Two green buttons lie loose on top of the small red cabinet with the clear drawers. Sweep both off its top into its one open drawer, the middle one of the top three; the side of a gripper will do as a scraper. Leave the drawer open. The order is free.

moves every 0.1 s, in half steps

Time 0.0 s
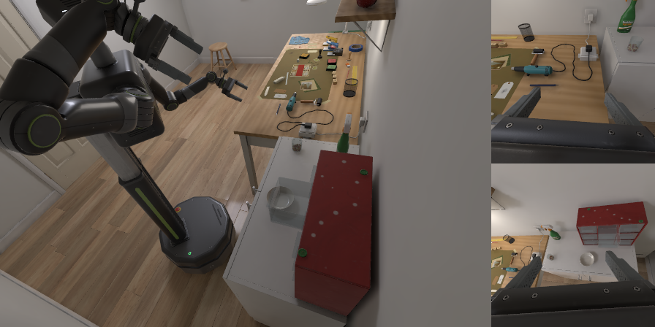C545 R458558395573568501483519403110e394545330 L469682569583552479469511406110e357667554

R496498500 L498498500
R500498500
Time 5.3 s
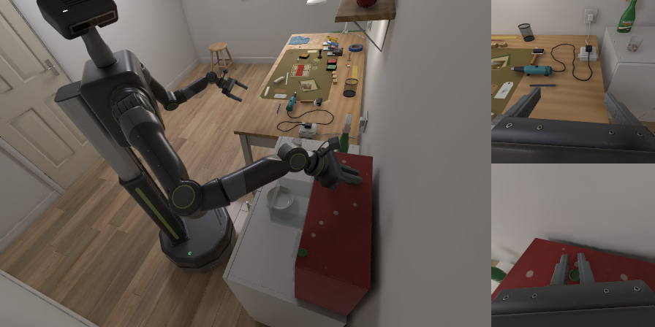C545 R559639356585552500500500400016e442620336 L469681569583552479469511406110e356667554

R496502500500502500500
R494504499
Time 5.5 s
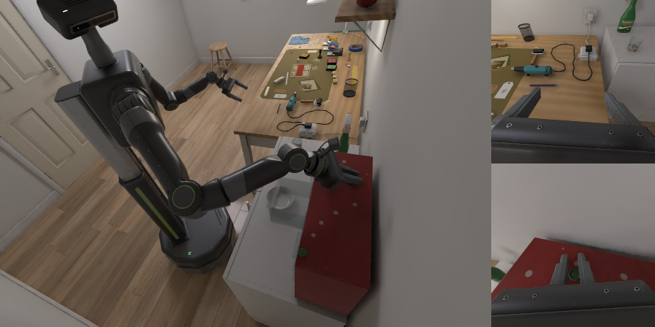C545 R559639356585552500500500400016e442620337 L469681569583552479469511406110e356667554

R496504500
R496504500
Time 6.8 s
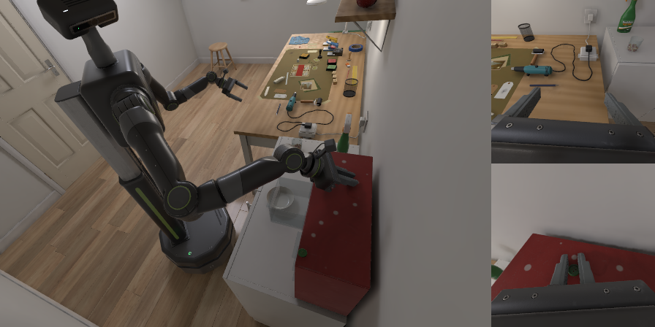C545 R556640355584553498497500400016e440618334 L469681569583552479469511406110e356667554

R459496488500514502500
R451498487500518502500
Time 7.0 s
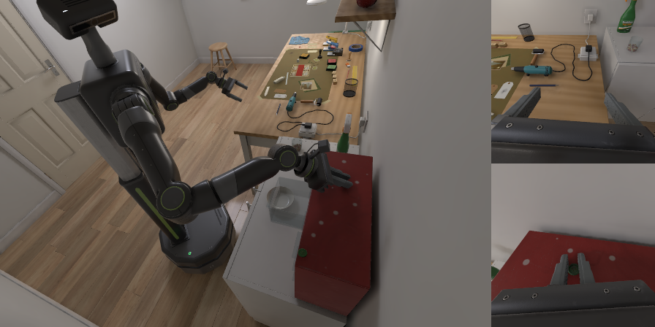C545 R552640354584554494493500400016e437616332 L469681569583552479469511406110e356667554

R447498484500522502500
R447498486500524502500
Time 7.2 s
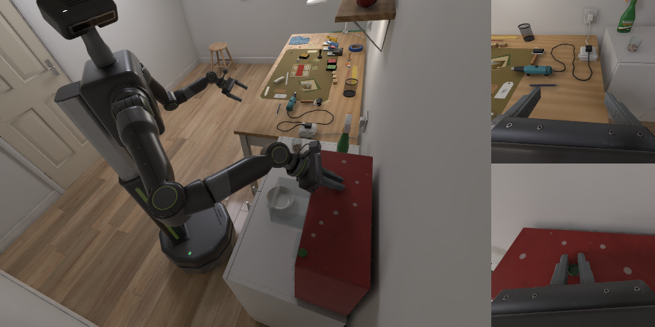C545 R545640352583554485482500402016e434612329 L469681569583552479469511406110e356667554

R447498488500524504500
R447498490502524504500
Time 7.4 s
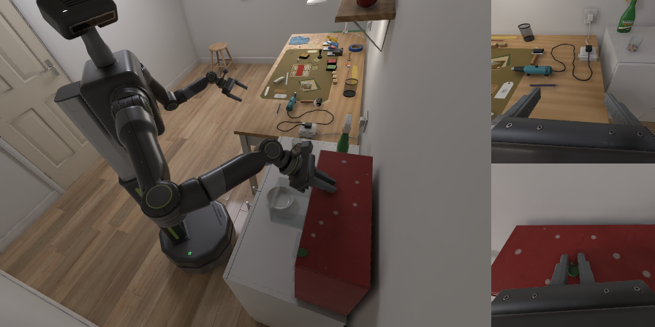C545 R540640351580556478473500404016e432609327 L469681569583552479469511406110e356667554

R450496493502526502500
R454496495500524502500
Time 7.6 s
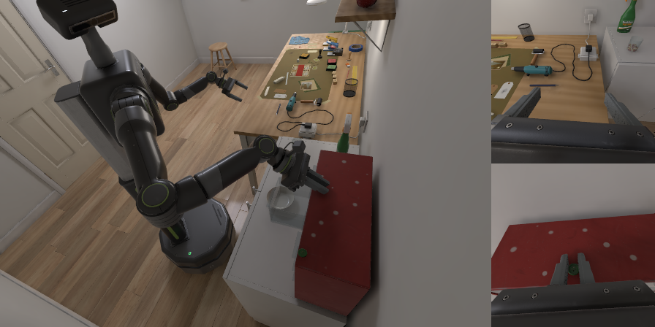C545 R535640350577556470464500407016e431606326 L469681569583552479469511406110e357667554

R458498498500522502500
R464498498500520502500
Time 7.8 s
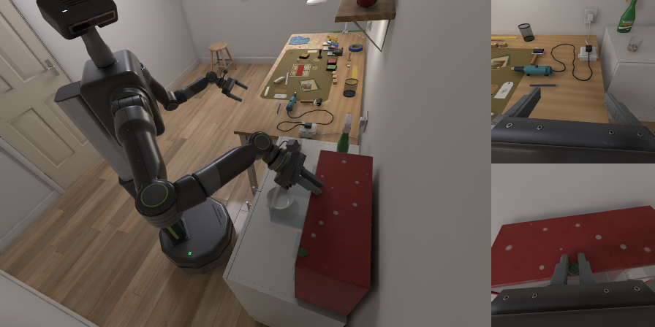C545 R531640350574557464457500410016e431606326 L469681569583552479469511406110e357667554

R472498499500512502500
R478498502
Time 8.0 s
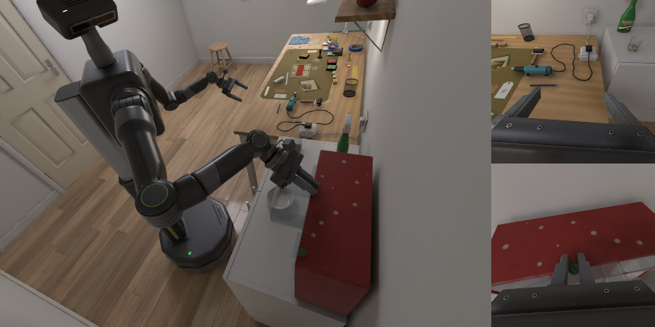C545 R528640350572557462454499411016e430606326 L469682569583552479469511406110e357667554

R482498502502502502500
R484498500
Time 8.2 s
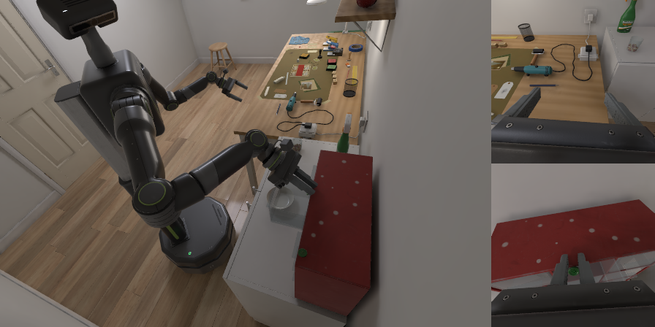C545 R527640350572558462453500412016e430604325 L469681569583552479469511406110e357667554

R488498501
hold
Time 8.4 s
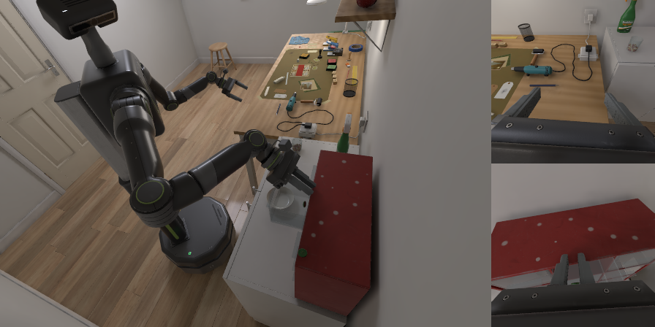C545 R526640350572558462453500412016e430603325 L469681569583552479469511406110e357667554

hold
hold
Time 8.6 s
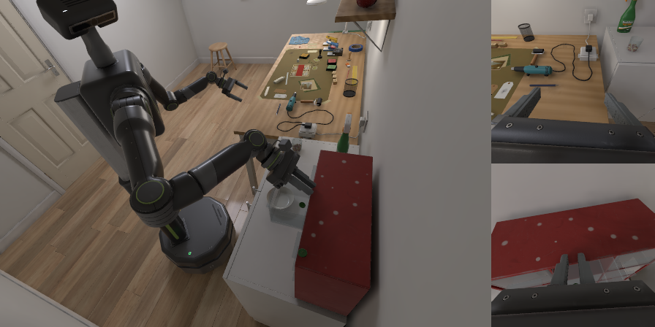C545 R526640350572558462453500412016e430603325 L469681569583552479469511406110e357667554

hold
hold
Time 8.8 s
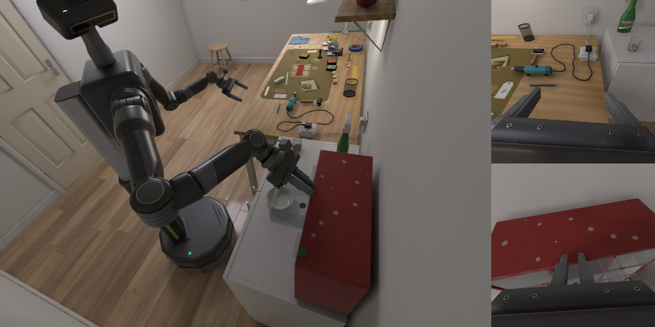C545 R526640350572558462453500412016e430603325 L469681569583552479469511406110e357667554

R495490493500504500500
R492486485500512500500
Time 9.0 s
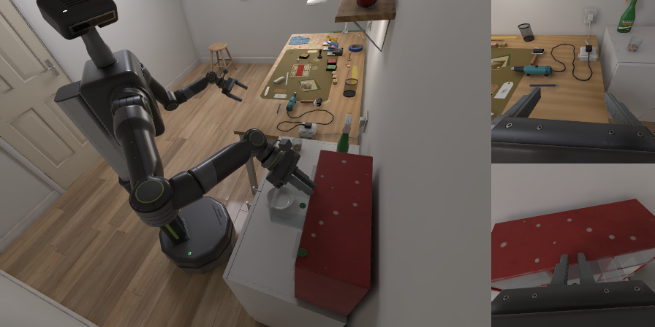C545 R526639349570558460451500413016e430602325 L469681569583552479469511406110e357667554

R487482470502522500500
R483478456502532500500
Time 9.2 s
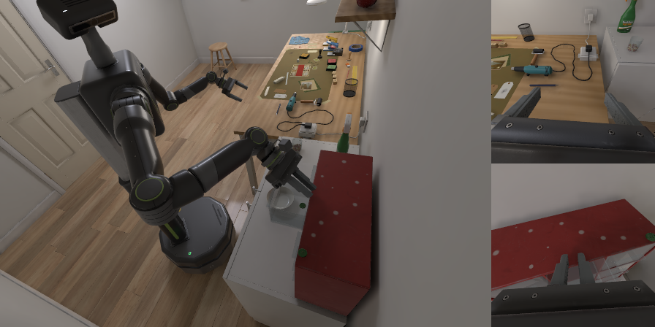C545 R524637345566559453442500418016e430601325 L469681569583552479469511406110e357667554

R478478439504544500500
R474482427504550502500
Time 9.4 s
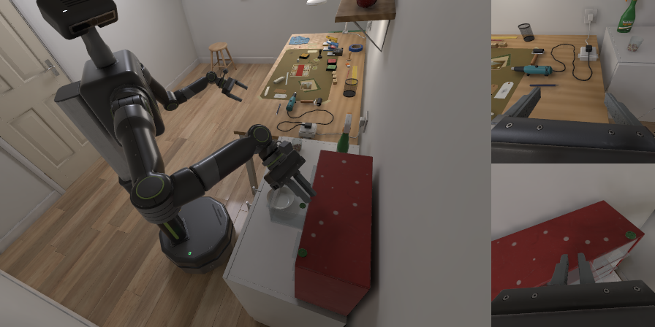C545 R522635338557560444429501430016e431600325 L469681569583552479469511406110e357667554

R472488421504552502500
R470492418504554502500
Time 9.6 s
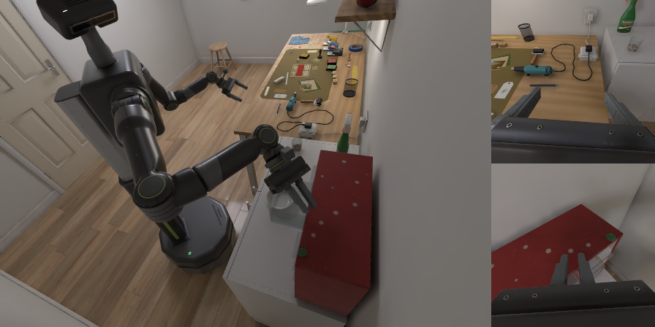C545 R520635328543562434416502446016e433600326 L469681569583552479469511406110e357667554

R470496418504556502500
R470498420504556502500
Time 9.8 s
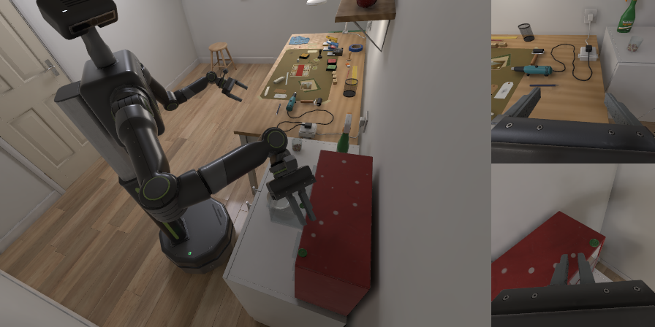C545 R517634319528564428406501465016e434602327 L469681569583552479469511406110e357667554

R470502422504554502500
R472506427504552502500
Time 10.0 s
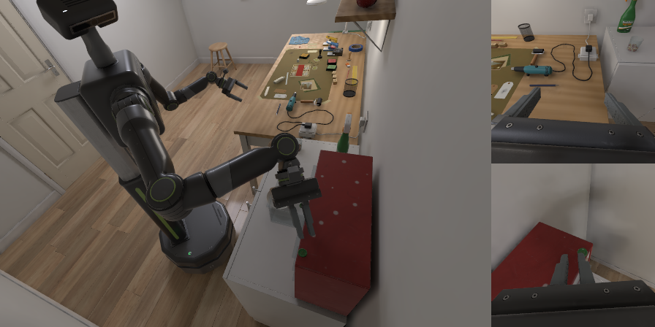C545 R514635311512565425401501485016e437605329 L469681569583552479469511406110e357667554

R475508437502544502500
R479508452502534500500
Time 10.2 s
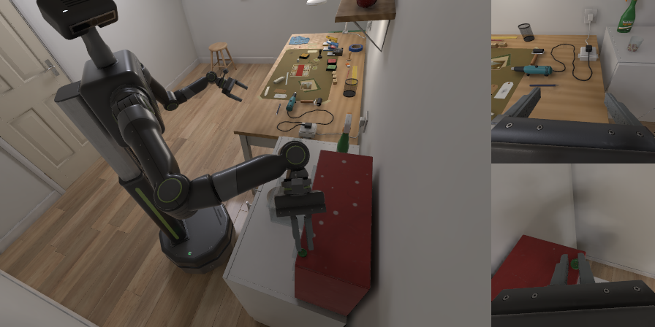C545 R512636304499566425400500501016e440608331 L469681569583552479469511406110e356667554

R483506468500524500500
R488504483500514500500
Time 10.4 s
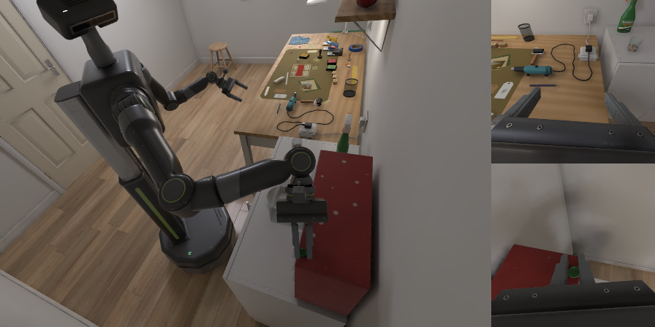C545 R511638301493567426400500509016e441609332 L469681569583552479469511406110e356667554

R493502493500506500500
hold
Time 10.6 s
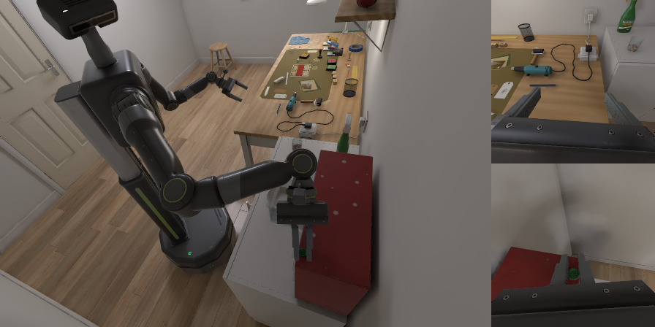C545 R510638300492567426401500511016e442609333 L469681569583552479469511406110e356666554

hold
hold
R496502498
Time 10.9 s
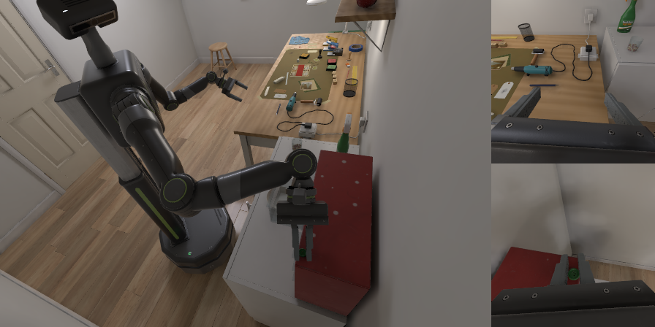C545 R510638300492567426401500510016e442610333 L469681569583552479469511406110e356667554

R496508496498498500500
R496508496
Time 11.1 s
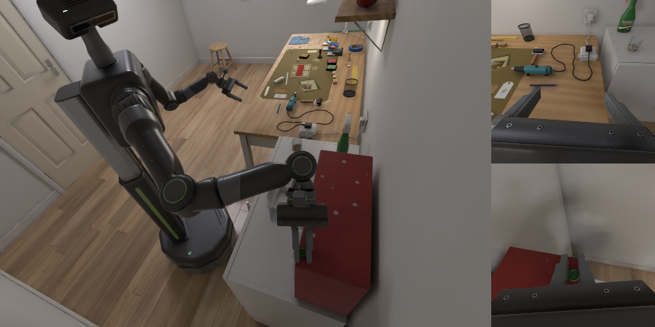C545 R510639300492566425400500510016e442610333 L469682569583552479469511406110e356667554

R496506500
R497502508
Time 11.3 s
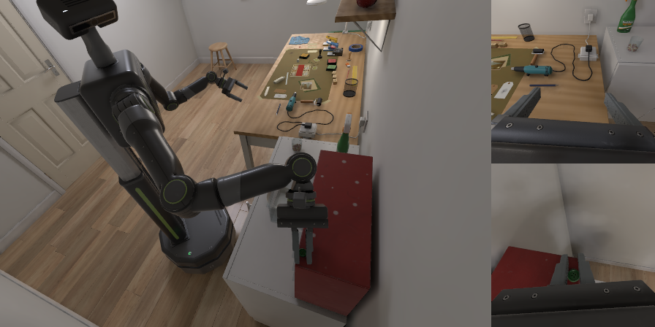C545 R510640300492566425400500510016e441611333 L469681569583552479469511406110e356667554

R499498514502500498500
R506496521506498499500
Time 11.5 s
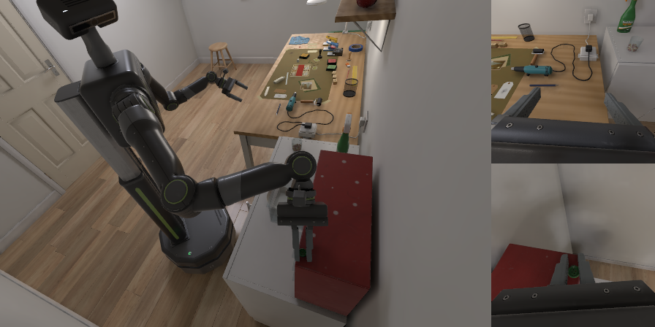C545 R511640301493567426400500509016e442611333 L469681569583552479469511406110e356667554

R509496527508496499500
R513498534508494499500
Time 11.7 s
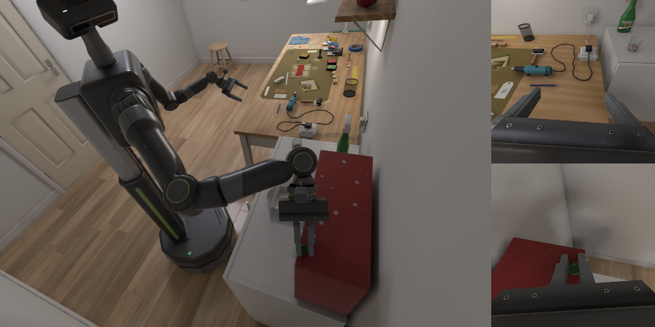C545 R513640305495569428400500507016e443611334 L469681569583552479469511406110e356667554

R514498536508492499500
R514500536508492499500
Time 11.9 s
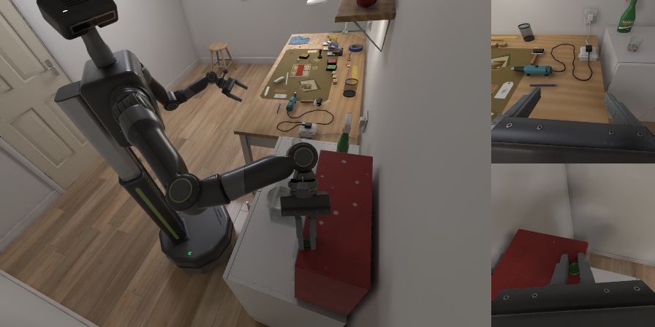C545 R514640308496571430400500505016e444612335 L469681569583552479469511406110e356667554

R514498538508492501500
R512498537506490501500
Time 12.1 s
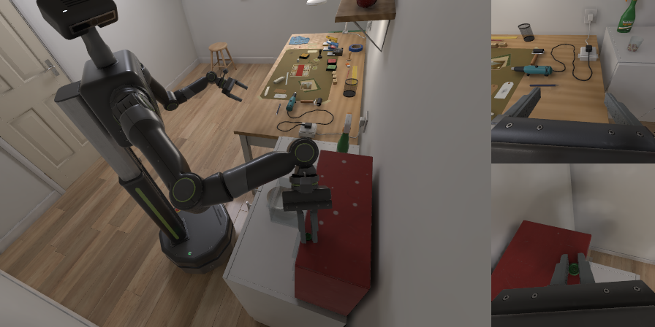C545 R517640313499574432400500501016e446613337 L469681569583552479469511406110e356667554

R512498537504488498500
R512500537502488500500
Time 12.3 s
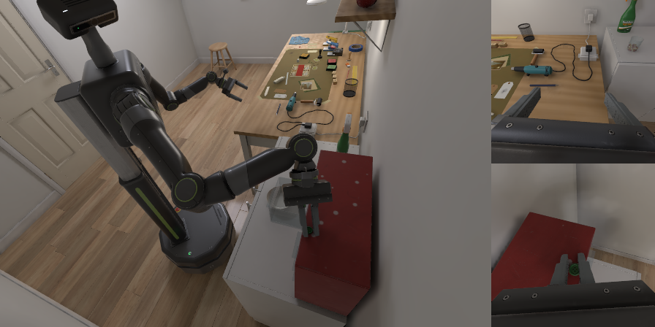C545 R518640317503574433400500496016e446614337 L469681569583552479469511406110e356667554

R510498537500488500500
R510496537500486500500
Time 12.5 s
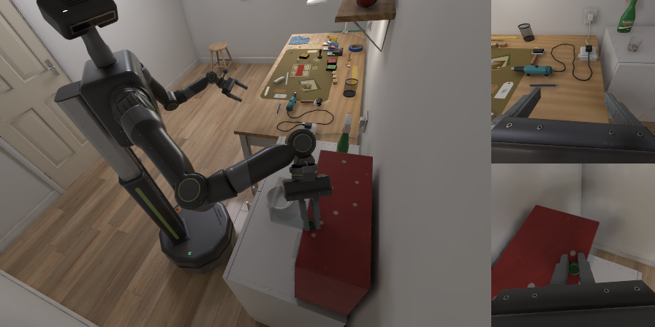C545 R520640321506574433400500491016e447616339 L469681569583552479469511406110e356667554

R510498537502482500500
R508498537502480500500
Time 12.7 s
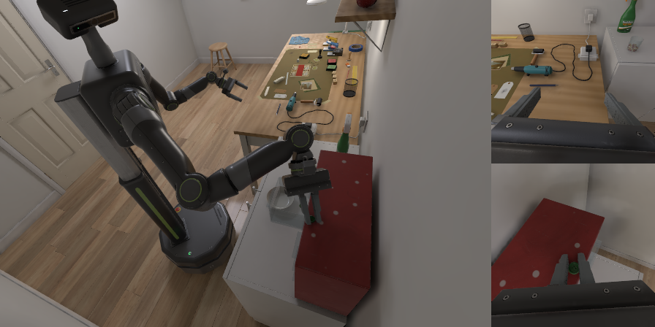C545 R521640325510575434401500484016e448617340 L469682569583552479469511406110e356667554

R508500537502478500500
R506500537500476500500
